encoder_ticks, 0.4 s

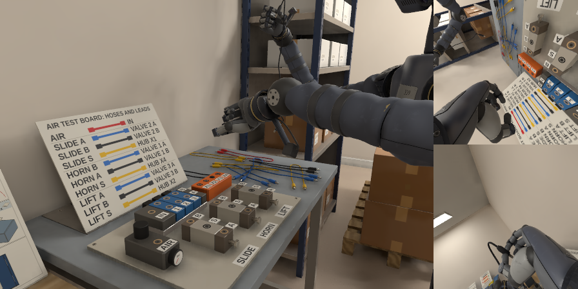R joints 60 46 0 92 131 -65 40, 465 -262 1413, -31 95 6, 86 25 44, 0, tips 18 35 106, 19 56 107, 7 45 62, -10 43 56, -22 42 51. L joints 80 69 -76 116 86 -29 -81, 594 203 1081, 92 -8 -37, 14 98 16, 13, tips 17 -27 106, 17 -67 108, 7 -43 74, -10 -41 66, -22 -39 59. Torso joints 676. Base. Camera 449 938 1251, 18 -95 -25, -98 -19 0
2726,2573,2047,3092,3537,1311,2504,0,18,35,106,19,56,107,7,45,62,-10,43,56,-22,42,51,2956,2832,1179,3362,3026,1723,1123,13,17,-27,106,17,-67,108,7,-43,74,-10,-41,66,-22,-39,59,676,0,0,2048

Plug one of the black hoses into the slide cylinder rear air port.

2678,2625,2124,3036,3606,1221,2467,0,21,53,97,24,37,92,7,45,63,-10,43,56,-21,42,51,2978,2775,1213,3333,3237,1595,860,13,17,-27,106,17,-66,108,7,-43,74,-10,-41,66,-22,-39,59,677,0,0,2048
